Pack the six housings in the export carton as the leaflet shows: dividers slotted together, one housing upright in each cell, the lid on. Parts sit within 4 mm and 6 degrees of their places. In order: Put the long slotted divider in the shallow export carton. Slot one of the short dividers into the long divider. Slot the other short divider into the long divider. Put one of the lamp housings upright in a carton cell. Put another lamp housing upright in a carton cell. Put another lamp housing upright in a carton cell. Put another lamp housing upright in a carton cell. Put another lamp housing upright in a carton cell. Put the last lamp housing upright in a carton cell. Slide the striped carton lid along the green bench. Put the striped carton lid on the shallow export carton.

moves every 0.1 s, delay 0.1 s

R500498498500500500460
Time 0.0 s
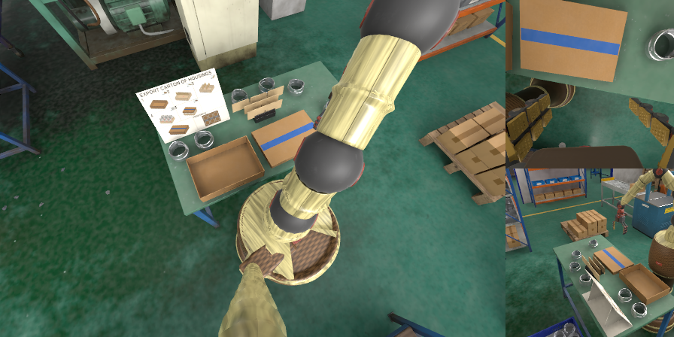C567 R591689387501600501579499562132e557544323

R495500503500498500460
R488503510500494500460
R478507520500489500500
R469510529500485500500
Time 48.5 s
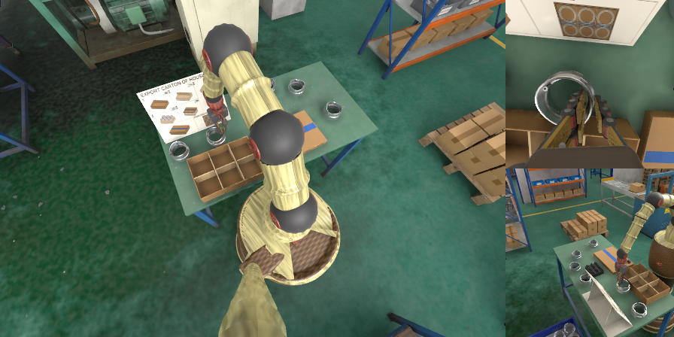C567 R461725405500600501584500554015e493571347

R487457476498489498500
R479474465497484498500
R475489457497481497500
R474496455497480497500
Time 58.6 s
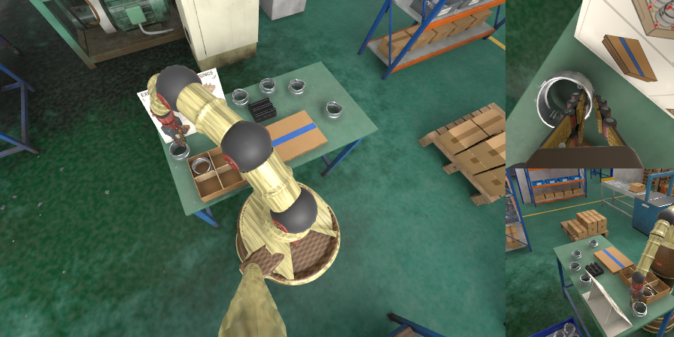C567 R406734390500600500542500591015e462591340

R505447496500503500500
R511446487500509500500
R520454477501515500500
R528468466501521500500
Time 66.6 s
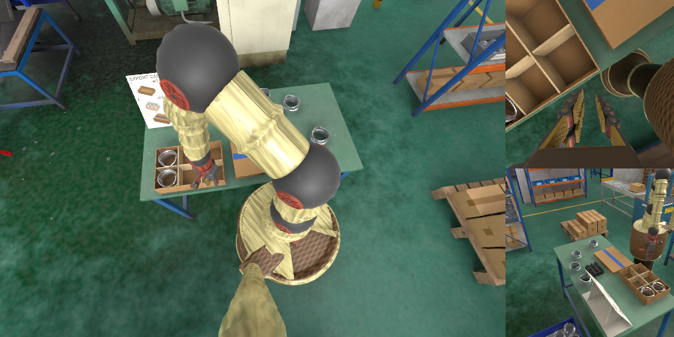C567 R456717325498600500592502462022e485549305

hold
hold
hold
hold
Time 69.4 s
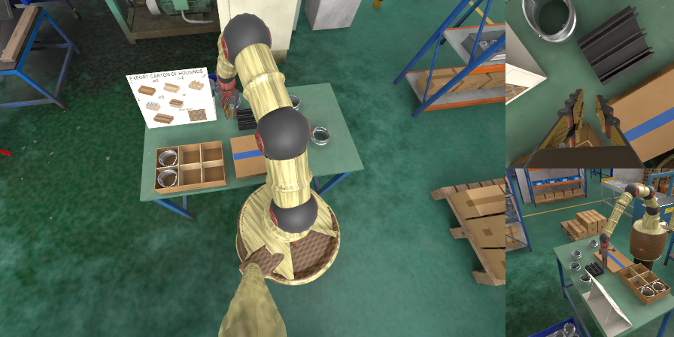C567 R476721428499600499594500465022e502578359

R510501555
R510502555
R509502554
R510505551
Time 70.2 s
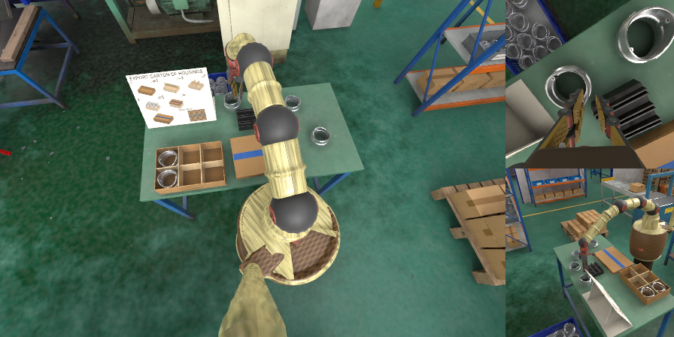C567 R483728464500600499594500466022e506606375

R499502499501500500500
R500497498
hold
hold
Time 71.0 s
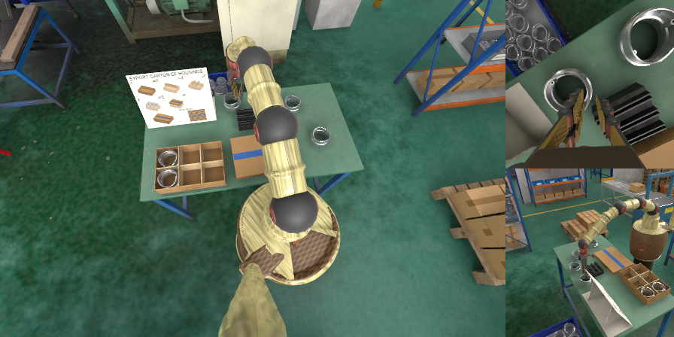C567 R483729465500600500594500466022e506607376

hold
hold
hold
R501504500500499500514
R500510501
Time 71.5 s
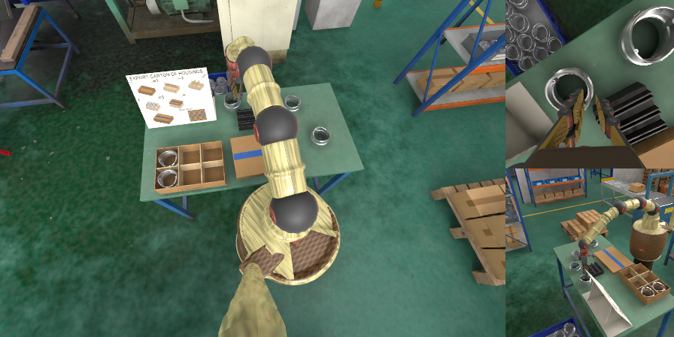C567 R482729465500600500594500466022e506608376

R500513500500499500500
R500511499
R500509498
R500510497
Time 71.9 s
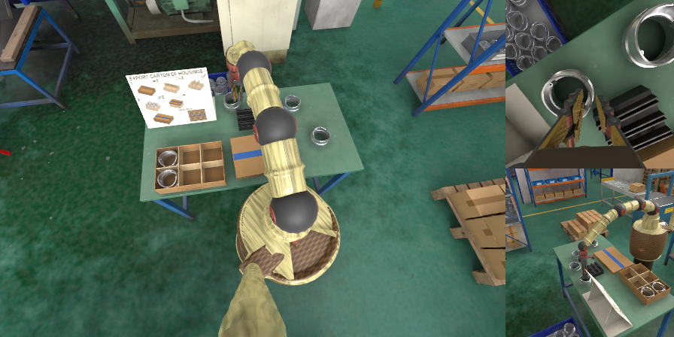C567 R482735465500600499594500467030e505612377

R500509498
R500508498
R500504499
hold
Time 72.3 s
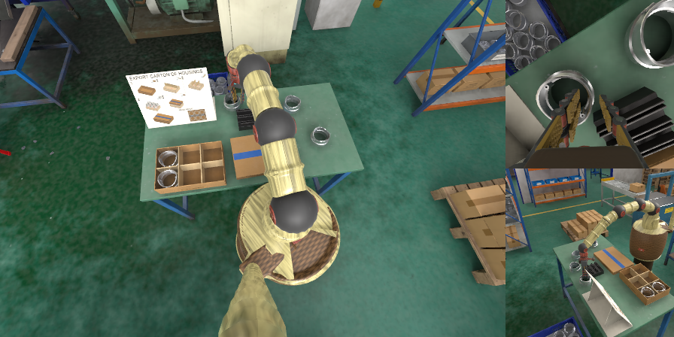C567 R482739465500600500594500467036e505616378

hold
hold
hold
R500498498500500500464
hold
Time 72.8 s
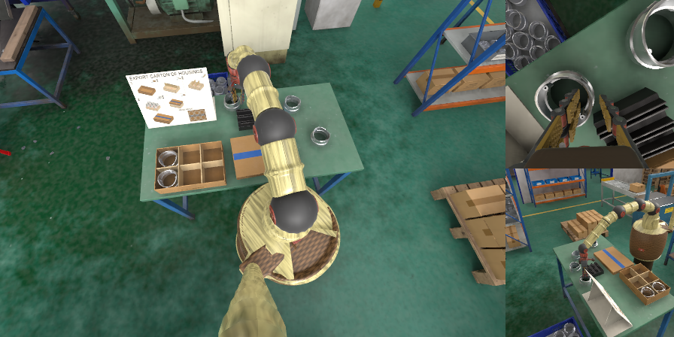C567 R482739465500600499594500467036e505616378

hold
hold
hold
hold
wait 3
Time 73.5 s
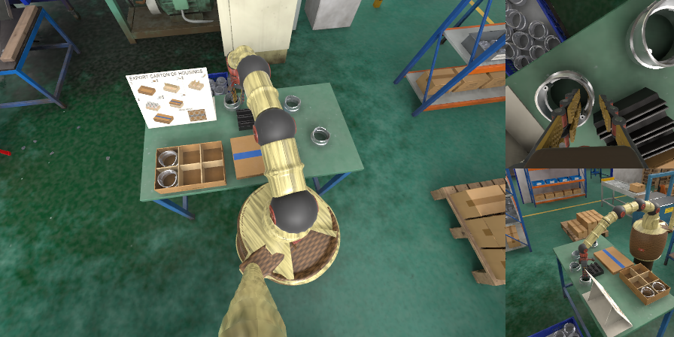C567 R482739465500600499594500467029e505616378

hold
hold
hold
hold
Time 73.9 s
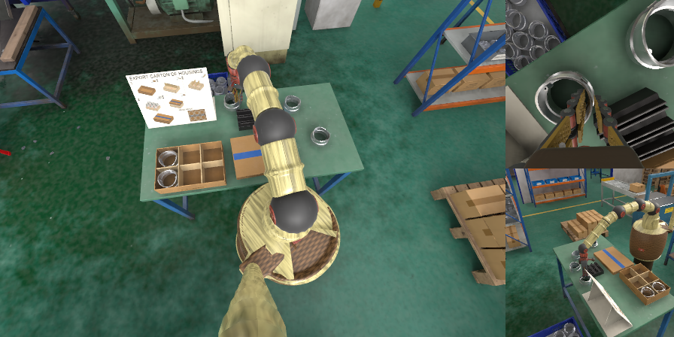C567 R482739465500600499594500467016e505616378

hold
R500496498
R500487498
R500474498
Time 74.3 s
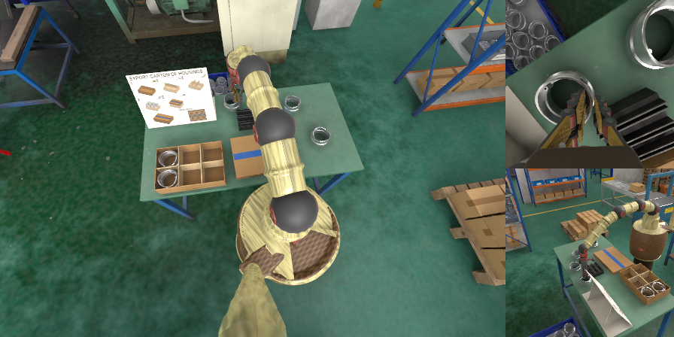C567 R482739465500600499594500467015e505615378

R500456499
R499445496501499500500
R497443484501495500500
R494451470500491500500
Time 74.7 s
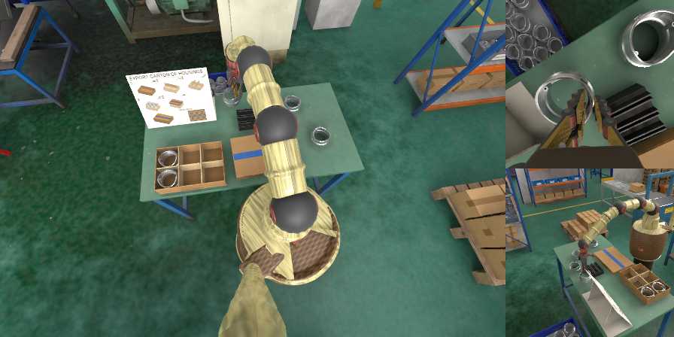C567 R482723464500600501595500468015e506599373

R491466455500486501500
R489479446501483501500
R488490441501482501500
R488494440501481500500
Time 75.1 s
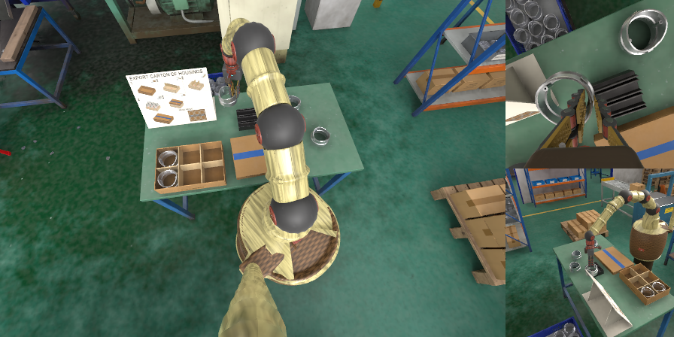C567 R478711447499600503599501488015e504579361

R488497440500481500500
R488498440500481501500
R488497441501482501500
R488497440501481501500
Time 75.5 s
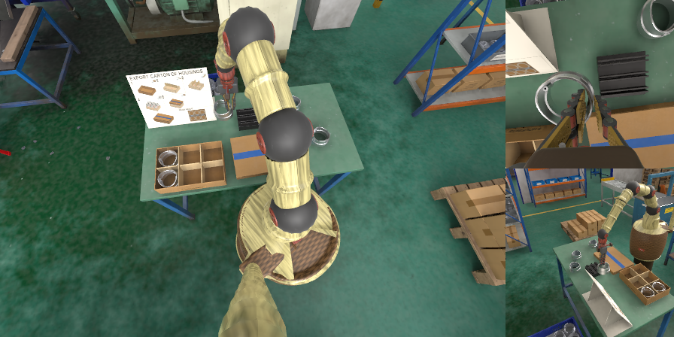C567 R473711424498600504599502514015e502567349

R488497440501481501500
R489497440500481501500
R489497441501482501500
R488497441501481501500
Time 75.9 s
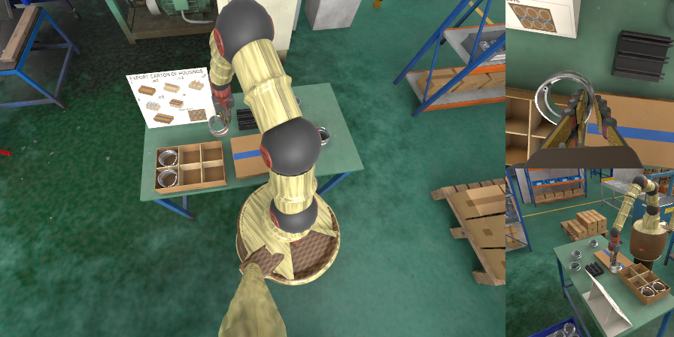C567 R468710401496600506592501539015e500558337

R488498441501481501500
R489498441500481501500
R489498441500482501500
R489499442500482501500
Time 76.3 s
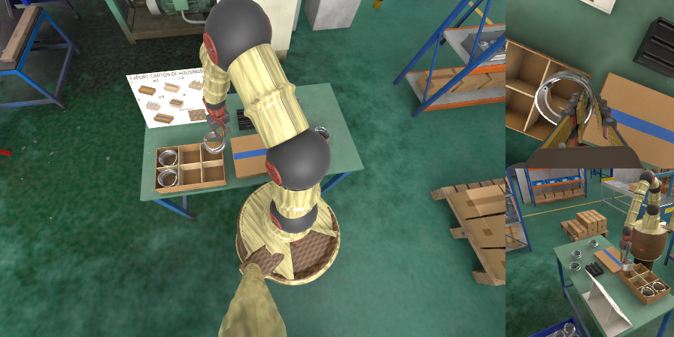C567 R463710378494600507579501561015e498552325

R490503446501483501500
R492508452500485501500
R495514467500489501500
R497516482499494501500
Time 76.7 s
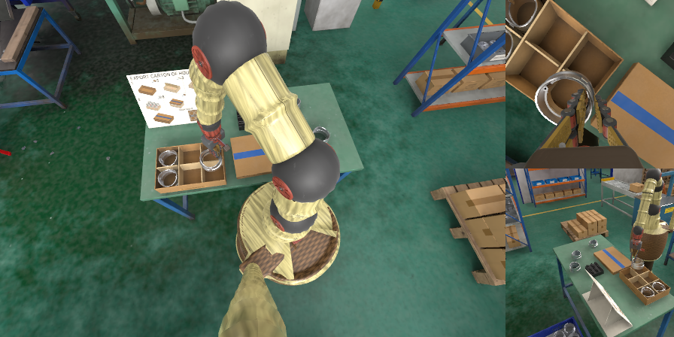C567 R459713358492599507563499578015e495551318

R500511494
R501503499499499500500
R501498500
hold
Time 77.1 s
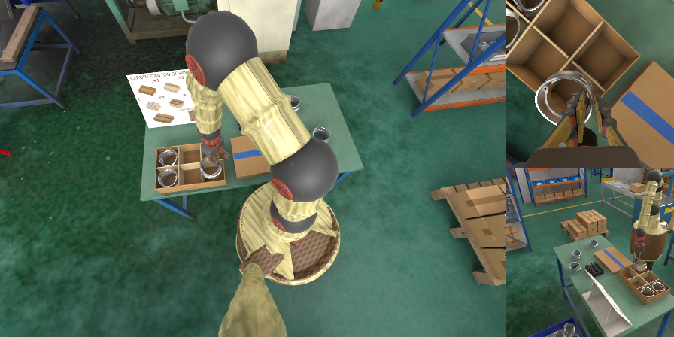C567 R459717355491599506560500580015e493553319

hold
hold
hold
R502498502
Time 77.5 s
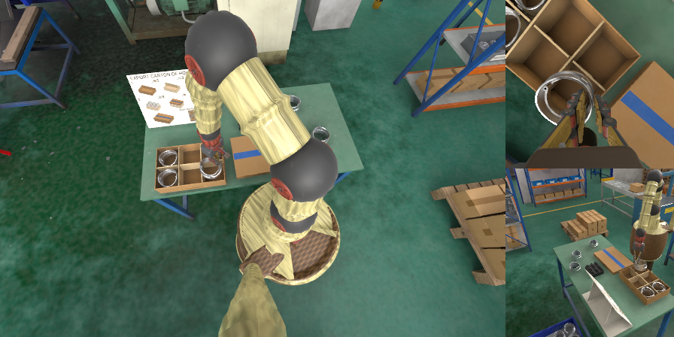C567 R458717355492599507560500580015e493553319

R503498502
hold
R502498499500500501500
hold
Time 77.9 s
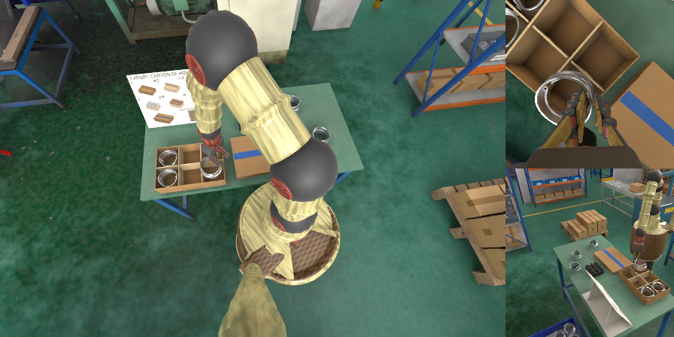C567 R459717355491599506560500580015e493553319

hold
R502503499500501500500
R502507498500502500500
R502509498
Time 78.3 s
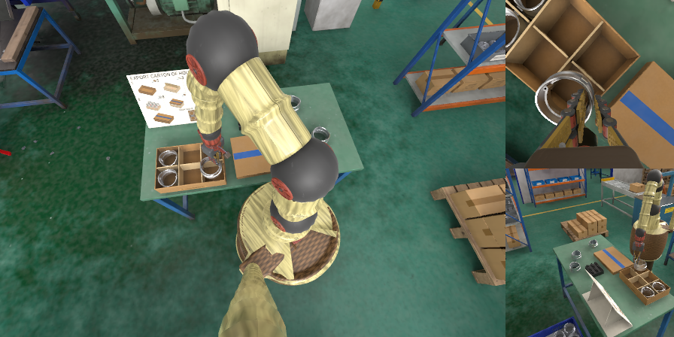C567 R459718355491599507561500579015e492554320

R502506498
R504504497
R505502497500500500500
R502504499497500497500
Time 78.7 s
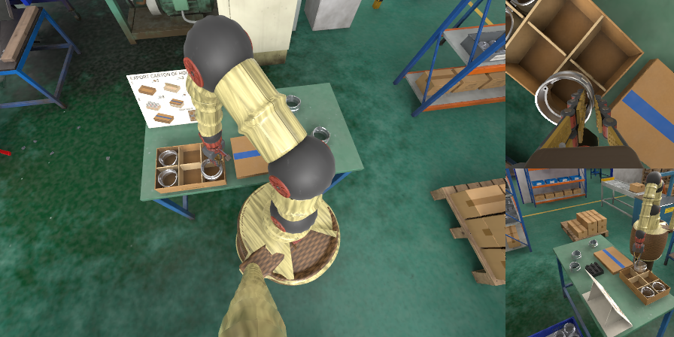C567 R460722354491599507562500579015e491556321

R499507502495500494500
R497512504495500493500
R497516503497500495500
R499519501
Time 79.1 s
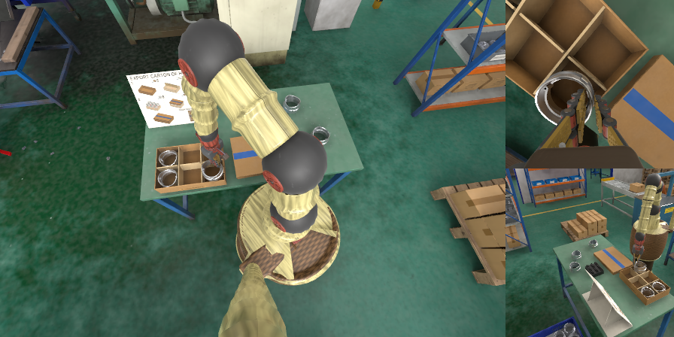C567 R459726355499600501561499579015e485561326

R501521500
R503521499
R502520500
R501514500
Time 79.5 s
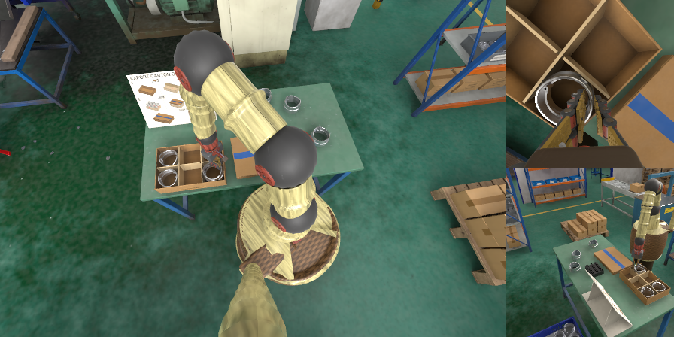C567 R458735355500600501561499579015e481568330

R501509499
hold
hold
hold
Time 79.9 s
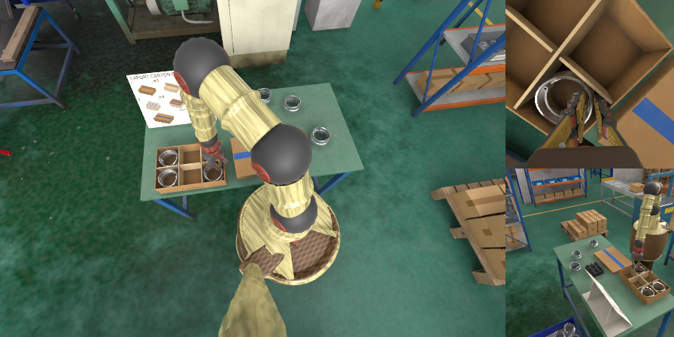C567 R458739355500600501561499579015e481570331

R502500500500500500510
R501500500500500500507
hold
R501500500500500500500
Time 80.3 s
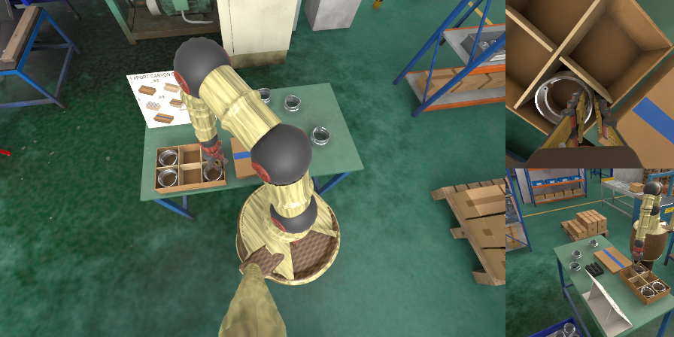C567 R458739355500600501562499579015e480571331

hold
R502498500
R502492500
R502482500
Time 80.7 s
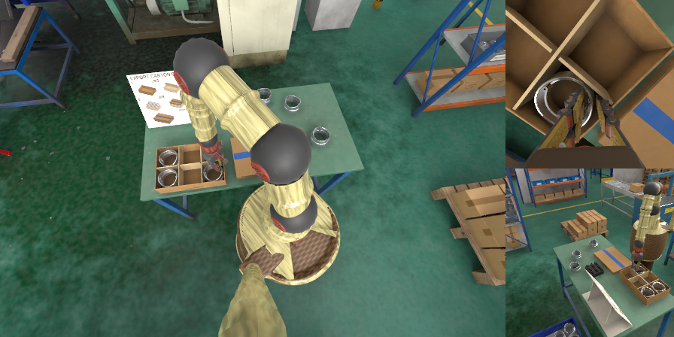C567 R458739355500600500562499579022e481570331

R502469503500501500500
R505458507500502500500
R513458518500506500500
R521468533500511500500
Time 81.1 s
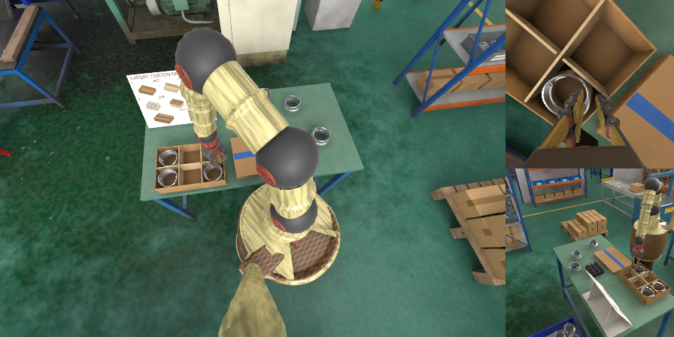C567 R459726357500600501563499578022e488560326

R528483544499515500500
R530494550499517500500
R531499550499517499500
R531500549500517499500
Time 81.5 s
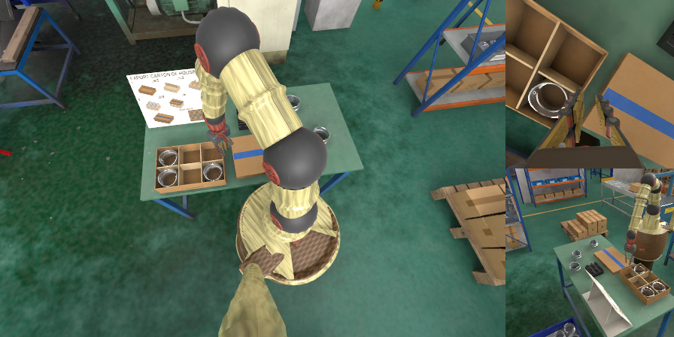C567 R469720374499600500578501563022e497559334

R531499549501517499500
R532499548501517499500
R532499549501517499500
R531500549501516500500
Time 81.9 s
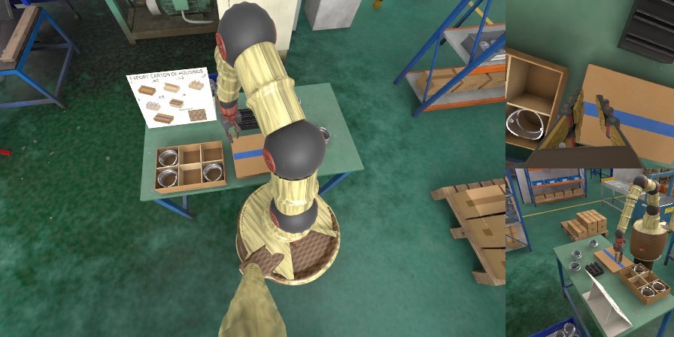C567 R482720393500600499590500544022e505563344

R531500549501516500500
R530500549501517499500
R530499549501517499500
R530500548501517499500
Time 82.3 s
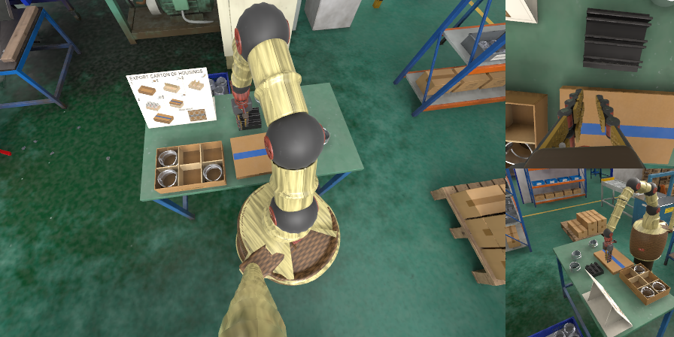C567 R494721413500600499598500522022e512570353

R530499548501517499500
R530499547501516499500
R530499548501516500500
R530499548501517500500
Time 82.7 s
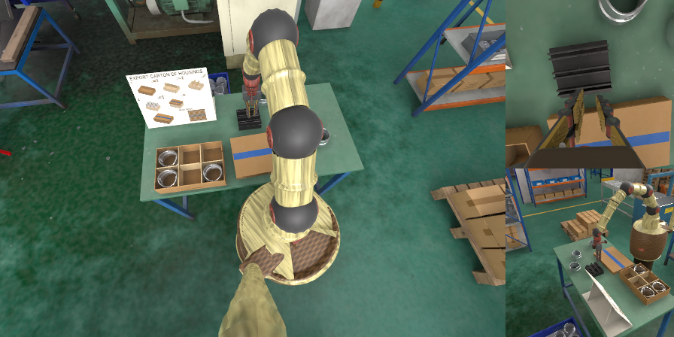C567 R506721432500600499600500499022e519578362

R530499547501517500500
R529499547501516499500
R529499547501516499500
R529500547501516499500
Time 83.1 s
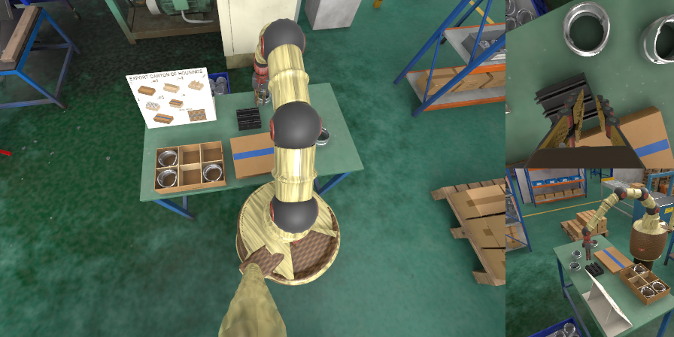C567 R518722452500600499597500476022e525589371

R528502545502516500500
R526507542501515500500
R520512532501512500500
R512517518501507499500
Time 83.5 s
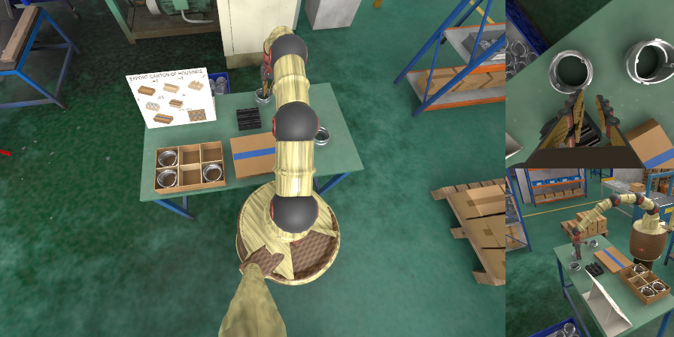C567 R529724470499600499590500456022e531606379

R504514506
R500506499
hold
R500497498501500500500
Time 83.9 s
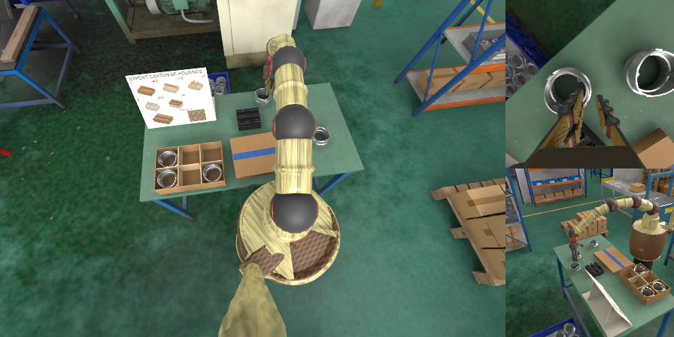C567 R531729473500600499588500452022e531610379

hold
hold
hold
R498498497
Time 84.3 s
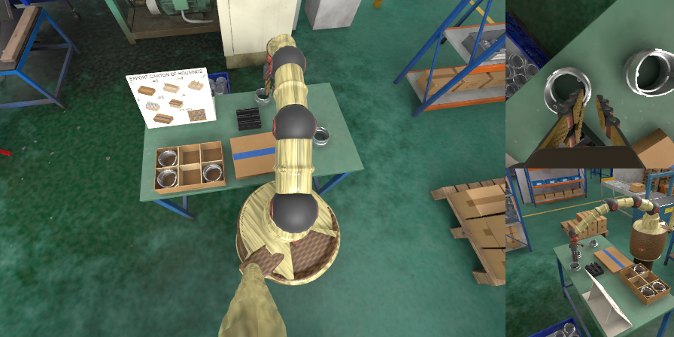C567 R531729473500600500588500452022e531610380

R498497496
hold
hold
hold
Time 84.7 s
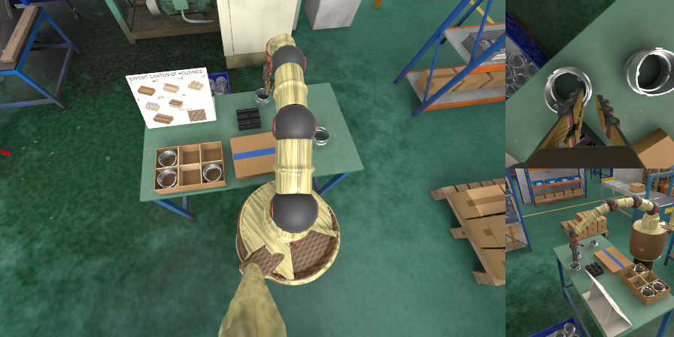C567 R531729473500600500588500452022e531609380

hold
R499504501500499500514
R498510504
R499514503500499500500
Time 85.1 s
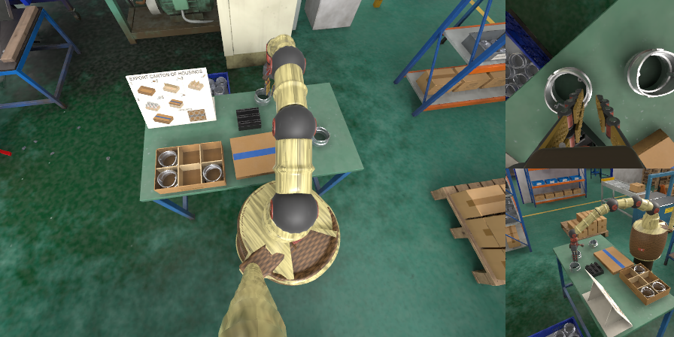C567 R530731474500600499588500453022e531613381

R499511502501499500500
R500510499
R500510498
R500510498
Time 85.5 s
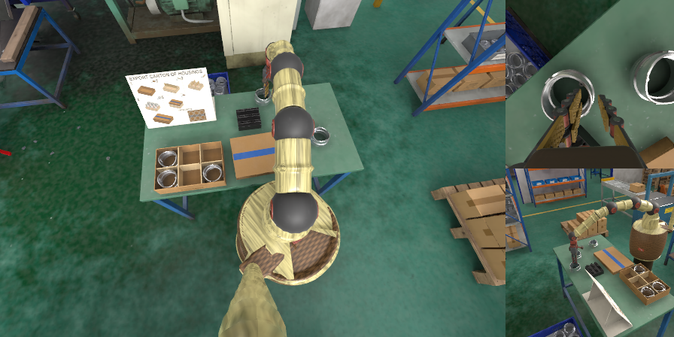C567 R530737474500600500589500454037e531617381

R500508498
hold
R500501497
hold
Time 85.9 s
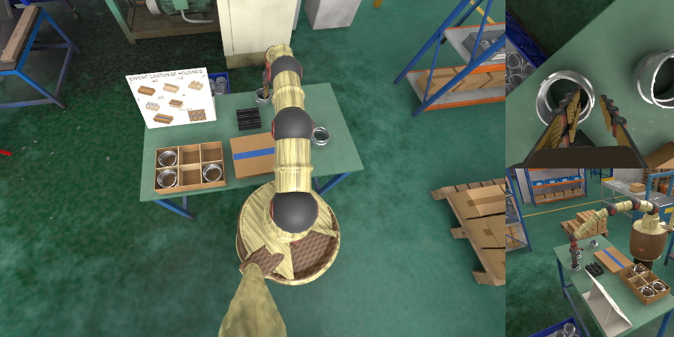C567 R530739474500600500589500454036e531619382

R500498498
hold
R500498498500500500464
hold
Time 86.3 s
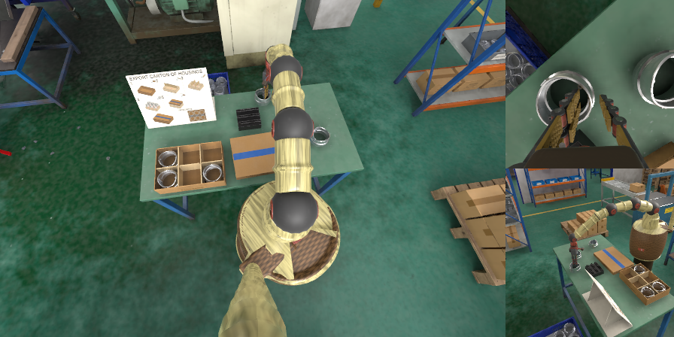C567 R530740474500600500589500454036e531619382

R500497498
hold
hold
hold
hold
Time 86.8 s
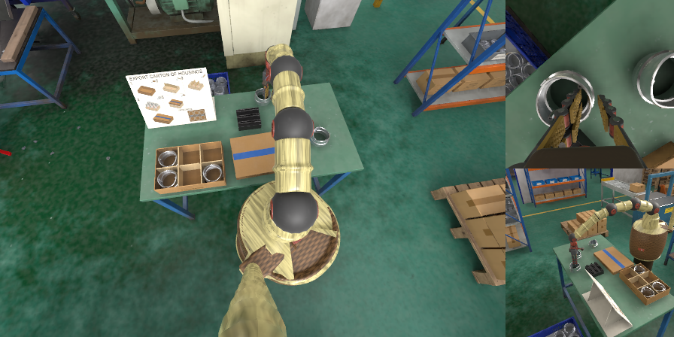C567 R530739474500600500589500454022e531619382

hold
hold
hold
hold
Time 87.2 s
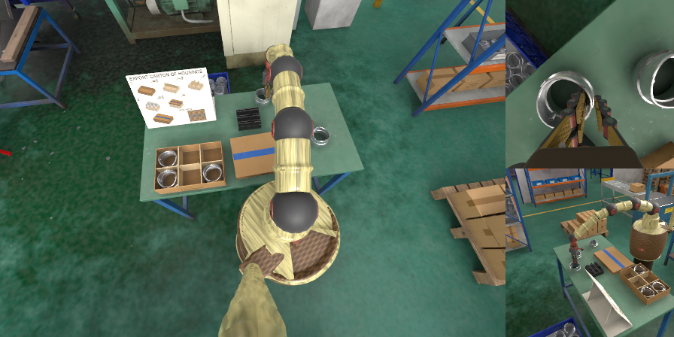C567 R530739474500600500589500454016e531619382

hold
R499492498
R500481498
R499464499
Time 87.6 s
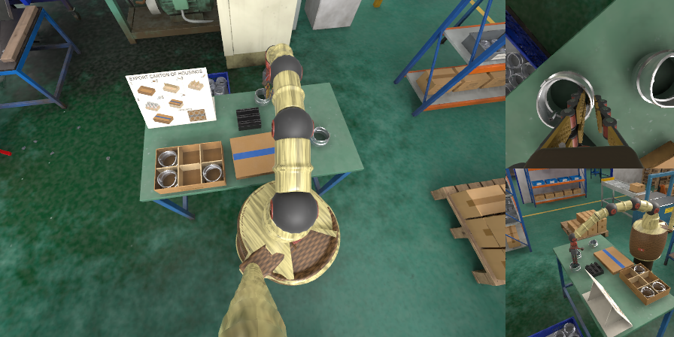C567 R530737474500600500589500454015e531617381

R499449498
R494442492
R485445482500501500500
R473458470
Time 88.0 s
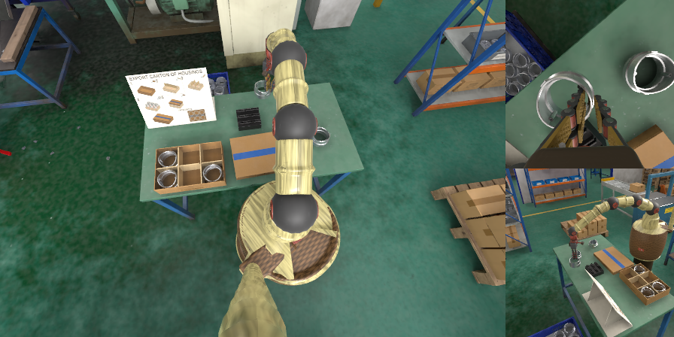C567 R528718471500600500589500454015e529600376

R464473462499502499500
R460486456498502499500
R459493455498502499500
R459496455498502499500
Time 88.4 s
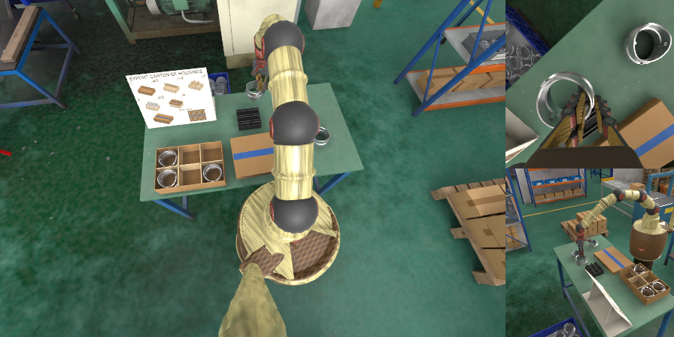C567 R513711456502600500587498451015e522584368

R459496455
R459496454499502500500
R459496454499502500500
R459496454499502499500
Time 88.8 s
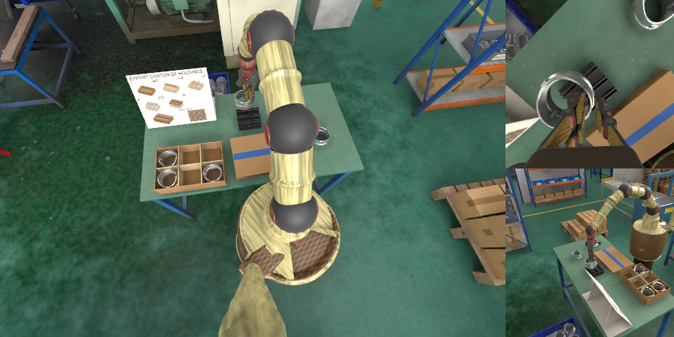C567 R497711439503600499586497449015e513575360

R459496455499502499500
R459496455499502499500
R459497454498502500500
R459496455498502500500
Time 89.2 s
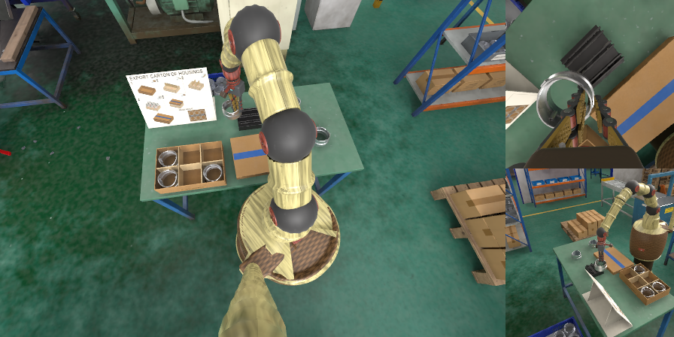C567 R480710421505600497584494447015e504569351

R459496455499502500500
R459496455499502499500
R459497454499502499500
R459497455
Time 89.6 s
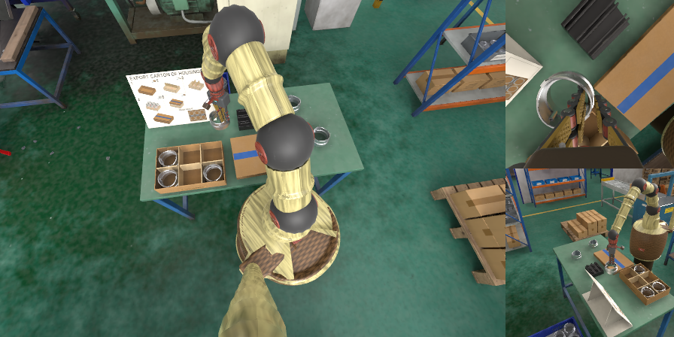C567 R464709404507600496583492444015e494565343

R459497455499502500500
R459496455499502500500
R460496455499502499500
R460497456499502499500
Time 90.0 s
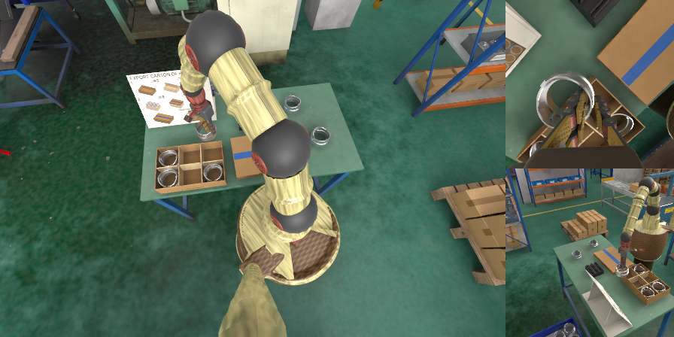C567 R447709386508600495581491443015e485562334

R460497456499502500500
R462500458498502500500
R465504461
R472510469499501500500
